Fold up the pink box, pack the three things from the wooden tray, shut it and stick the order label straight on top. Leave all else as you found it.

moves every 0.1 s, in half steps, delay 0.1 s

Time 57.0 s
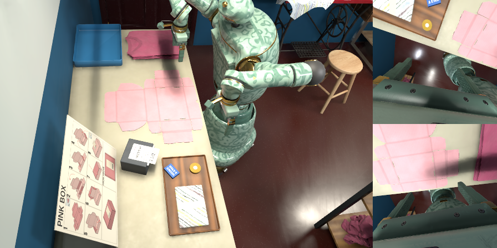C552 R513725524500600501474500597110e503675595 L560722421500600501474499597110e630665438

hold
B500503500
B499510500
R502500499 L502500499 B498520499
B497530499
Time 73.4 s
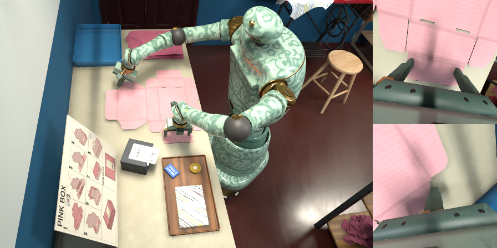C552 R441779519462592500409462515000e513732569 L518781443497598517599500514100e565691391

R510456497467490500500
R513456498466488495500
R515456496468488491500
R518456497476490488500
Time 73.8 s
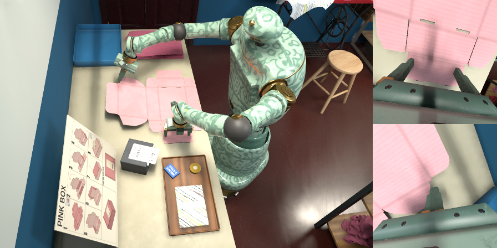C552 R443770519464591477407468517000e515731580 L518781443497598517599500514100e565691391

R520456497482490486500
R522456499488492484500
R524458499488492484500
R526458501489490486500
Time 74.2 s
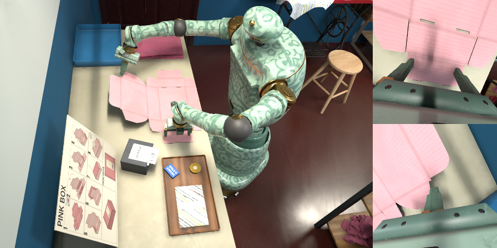C552 R446762520473590467404477516000e515729582 L518781443497598517599500513100e565691391

R527460500491490484500
R530462500491490484500
R534462502491490484500
R535464504491488484500
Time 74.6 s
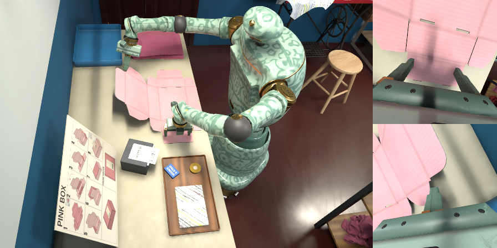C552 R453753520486590458401489510000e515724585 L518781443497598517599500513100e565691391

R535466504494488485500
R538470504494488485500
R539472506495488486500
R542476506497488490500
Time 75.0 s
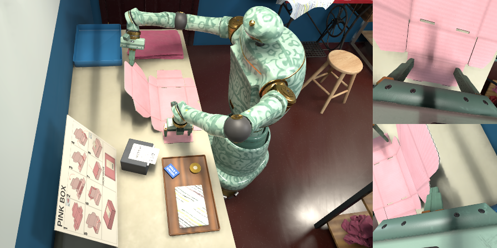C552 R460746521498588453400499502000e515721588 L518781443497598517599500513100e565691391

R543480508501488494500
R543488508505490496500
R543492508506490498500
R545496506507490500500
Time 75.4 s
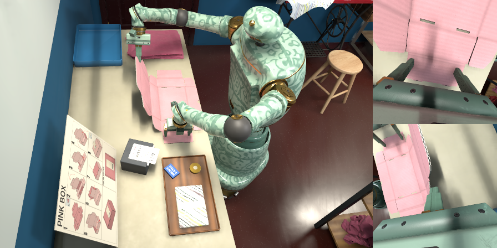C552 R468742522503588453400502496000e516720592 L518781443497598517599500513100e565691391

R546496508508490501500
R546500508508490501500
R545502506508488501500
R545506506510488500500
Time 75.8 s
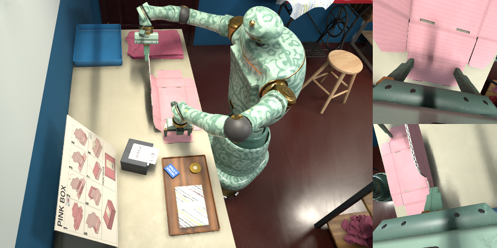C552 R479741524505591459401500488000e519718598 L518781443497598517599500513100e565691391

R546508505511490502500
R552510506512488503500
R559508508512486503500
R562510509512484499500
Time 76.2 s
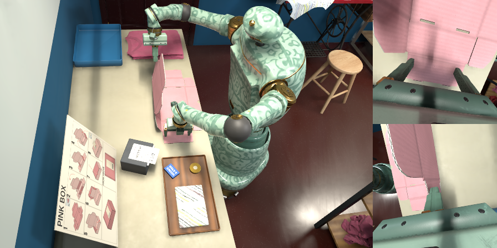C552 R491742526506594467402499480000e521717602 L518781443497598517599500513100e565691391

R562516509511482494500
R559524508510482493500
R559528508510484493500
R559534508510484493500
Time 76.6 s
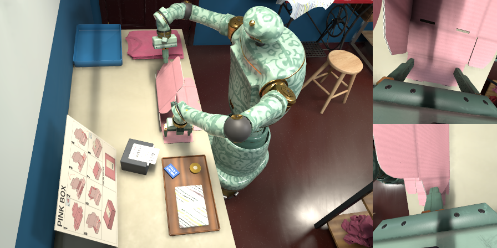C552 R502745528512596474405504469000e522716604 L518781443497598517599500513100e565691391

R553536508511484492500
R550542507513486490500
R548544507512486493500
R542548506512488496500
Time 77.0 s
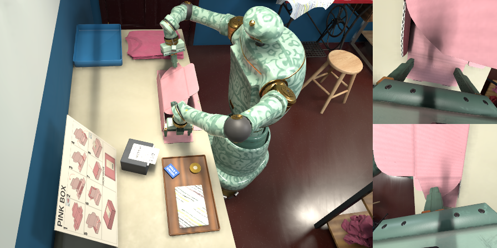C552 R515753529520597484410512459000e524718605 L518781443497598517599500513100e565691391

R531542504512492499500
R494500499500500500500
R454456492488510501500
R428436487482518506500
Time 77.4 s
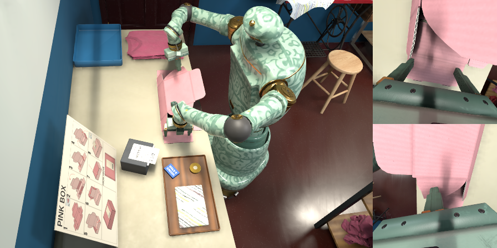C552 R515754530520597485410512459000e523718605 L518781443497598517599500513100e565691391

R416438485482522509500
R408450484483524510500e492496489
R402460483484526509500e487502480
R398474481484526505500
